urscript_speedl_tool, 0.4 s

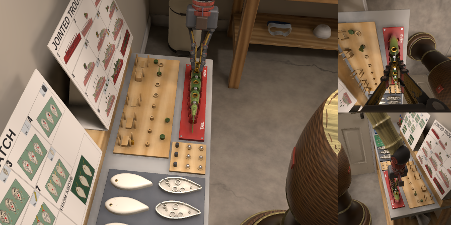R 108 748 855, -2 96 -28, 100 -1 -10, 9. Base. Camera 852, 2 76 65, 100 -2 0

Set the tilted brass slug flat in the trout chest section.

speedl(in_tool([0.000, 0.000, 0.003, 0.00, -0.01, -0.01]), a=5)
rq_move(255)
set_base([0.000, 0.000, 0.000])
